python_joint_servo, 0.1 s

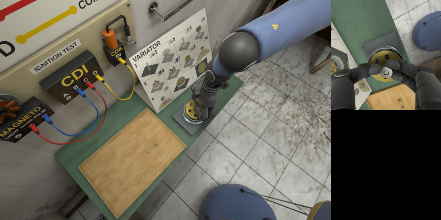R joints 116 37 -121 114 -68 12 17, 702 -194 91, 1 1 -100, -84 54 0, 15, tips 0 -22 158, 15 9 157, -15 22 161. Torso joints 579. Base. Camera 643 140 750, 22 -32 -92, -77 -64 4
arm.servo_j([2.025, 0.652, -2.106, 1.998, -1.191, 0.215, 0.289])
arm.gripper.move(0.015)
arm.move_thumb(0.000, -0.022, 0.158)
arm.move_index(0.015, 0.009, 0.157)
arm.move_middle(-0.015, 0.022, 0.161)
torso.move(0.579)
base.move(0.000, 0.000, 0.000)

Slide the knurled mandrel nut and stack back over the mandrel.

arm.servo_j([2.024, 0.652, -2.106, 1.996, -1.190, 0.215, 0.287])
arm.gripper.move(0.008)
arm.move_thumb(0.000, -0.020, 0.157)
arm.move_index(0.015, 0.010, 0.156)
arm.move_middle(-0.015, 0.019, 0.161)
